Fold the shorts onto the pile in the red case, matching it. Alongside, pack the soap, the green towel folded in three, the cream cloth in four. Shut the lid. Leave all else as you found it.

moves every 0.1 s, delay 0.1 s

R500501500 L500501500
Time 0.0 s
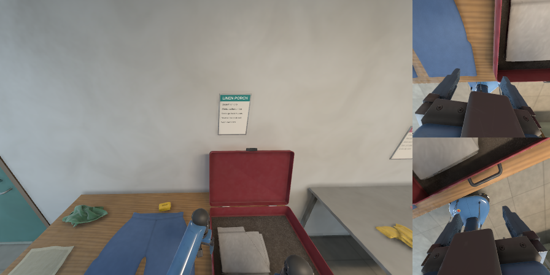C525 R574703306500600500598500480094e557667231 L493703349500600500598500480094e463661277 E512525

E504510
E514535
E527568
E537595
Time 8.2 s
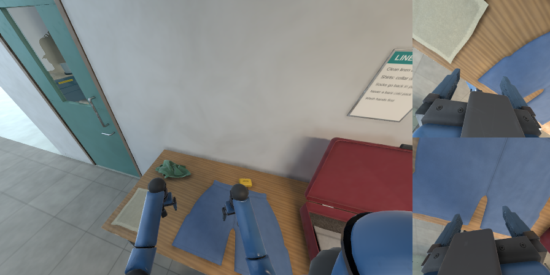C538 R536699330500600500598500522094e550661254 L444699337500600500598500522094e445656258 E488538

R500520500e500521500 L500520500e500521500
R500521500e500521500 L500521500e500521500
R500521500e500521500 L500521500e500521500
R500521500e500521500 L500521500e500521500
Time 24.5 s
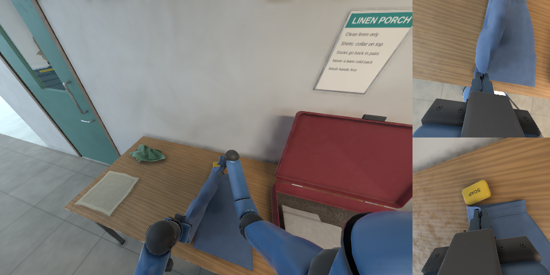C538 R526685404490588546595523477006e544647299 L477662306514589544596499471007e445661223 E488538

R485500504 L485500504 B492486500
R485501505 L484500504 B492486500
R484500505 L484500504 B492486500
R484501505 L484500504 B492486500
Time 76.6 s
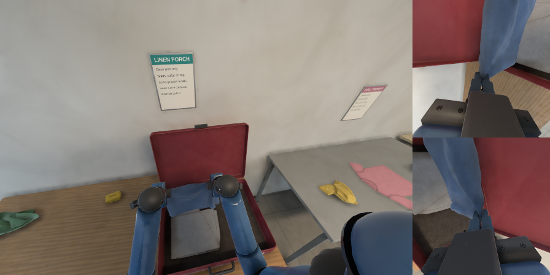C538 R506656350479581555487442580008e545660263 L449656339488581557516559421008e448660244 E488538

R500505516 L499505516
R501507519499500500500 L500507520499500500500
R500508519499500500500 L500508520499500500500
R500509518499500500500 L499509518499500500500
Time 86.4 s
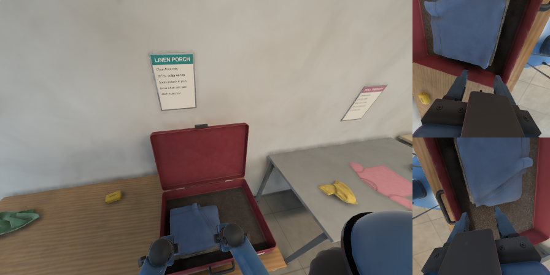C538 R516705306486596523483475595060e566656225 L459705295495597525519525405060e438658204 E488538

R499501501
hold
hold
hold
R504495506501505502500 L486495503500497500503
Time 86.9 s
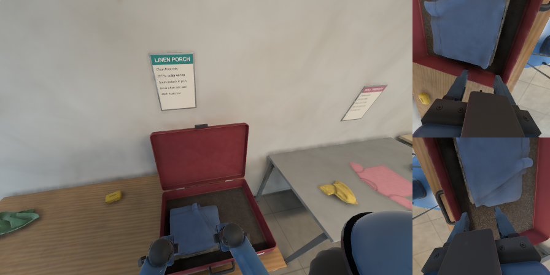C538 R516705307486596523483475595060e566656225 L459705295495597525519525405060e438658204 E488538

R508489513502510504500 L471490507500495499505
R509487516503512504500 L465489509500495498500
R509487516503512504500 L465489509501495499503
R509487516503513504500 L464489510501494499500
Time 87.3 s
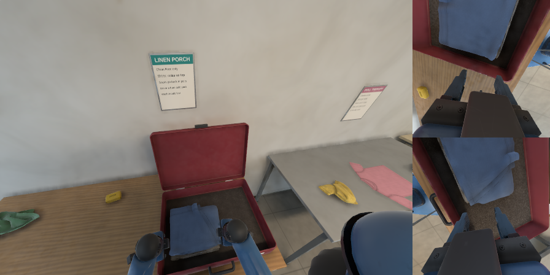C538 R520700313484594529500471596060e563657225 L445700298495597525526525407067e445659205 E488538

R509486517503513504500 L464489510500494499503
R510486517503513504500 L463489510500494499500
R510486516503514504500 L462489511500494499503
R509485516504514504500 L460489512500493499500
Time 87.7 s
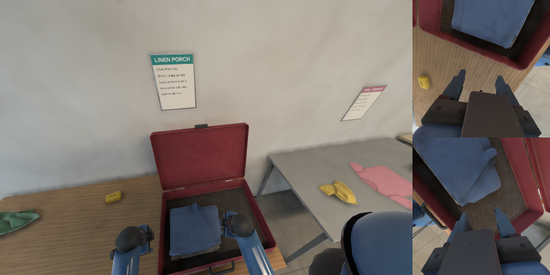C538 R524693320485592536522468592060e560657226 L428695302495597525535525410073e449660213 E488538

R510485516504514504500 L460488513501493499503
R510485515504515505500 L459488514501493499500
R510485515504516505500 L459489514500493499504
R510484514503516505500 L459490515500493499500
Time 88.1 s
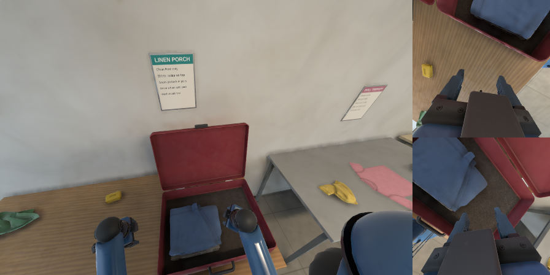C538 R528686327487589544544465583060e558658228 L410690308495597525545525414080e446661226 E488538

R510484514503516505500 L459490515500493499500
R509484513503515507500 L459490515499492499500
R509485511503514509500 L459490515497491499503
R508485511503513510500 L461491515496491499500
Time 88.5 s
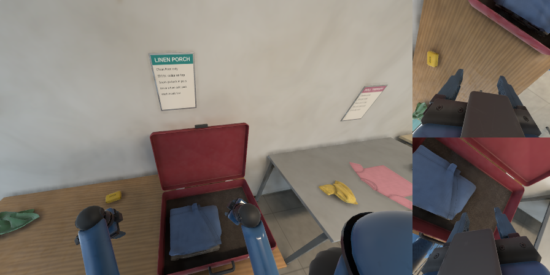C538 R532679333489585551566468568060e555659230 L392685315494597523556522420083e437660241 E488538

R507485511502513510500 L462492515496491500500
R508485510502513510500 L463492516497492500500
R507486509502512510500 L464492516497492500503
R507487509502512509500 L465492515497492500500
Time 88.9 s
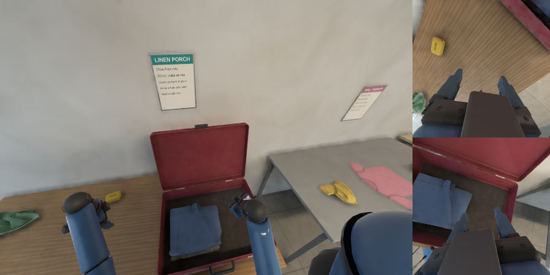C538 R536672337486582556582478553060e553660233 L376681321493598516566517427086e425655254 E488538

R506487508502512509500 L467493515497492499500
R506488507502511509500 L469494515497492499500
R506488507502511509500 L470495515497493500503
R505489507502510508500 L471495515497493500500
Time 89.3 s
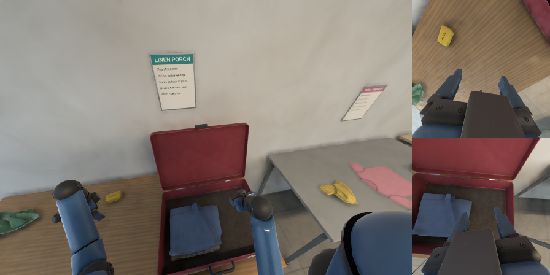C538 R538666341485578561592489537060e552660236 L361678328493599511574512434089e414647264 E488538

R505489506502510508500 L473495514497493500500
R505489505502510508500 L474495514497494500500
R505491504502509507500 L476496513498494500500
R503495502501506504500 L485498508499496500500
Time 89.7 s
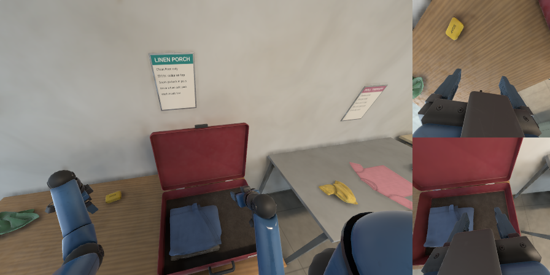C538 R540661343485575565597499523060e551660237 L350676334493600505580509441089e405638273 E488538

hold
hold
hold
hold
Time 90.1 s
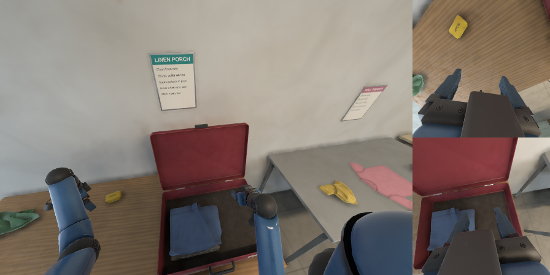C538 R541661343486574565598500521060e551660238 L348676335493600505581509442089e404637274 E488538

hold
B500502499
B499505496
B497510492
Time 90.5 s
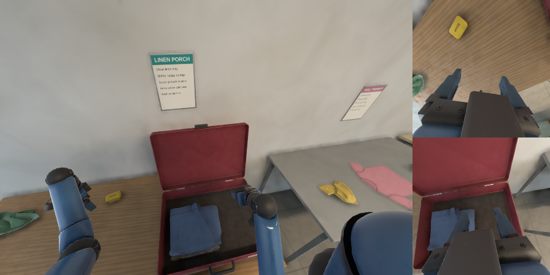C538 R540661343486574565598500521060e551660237 L348676335493600505581509442089e404637273 E488538

B495516488
B494522484
B493527481
B492531477
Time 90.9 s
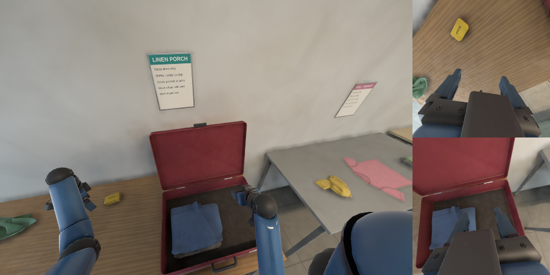C538 R540661343486574565598500521060e551660237 L348676335493600505581509442089e404637274 E488538

B492534474
B491538471
B490542469
B489545466
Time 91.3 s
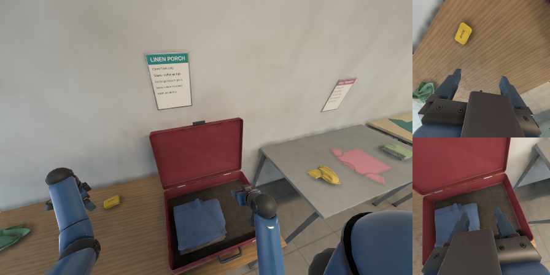C538 R540661343486574565598500521060e551660237 L348676335493600505581509442089e404637273 E488538

B489546464
B488548463
B488550462
B488551462
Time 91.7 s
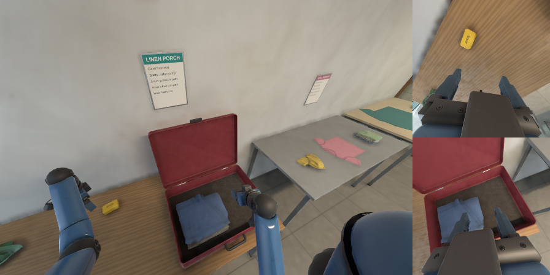C538 R540661343486574565598500521060e551660238 L348676335493600505581509442089e404637274 E488538

B488550462
B488549463
B489548463
B489546465
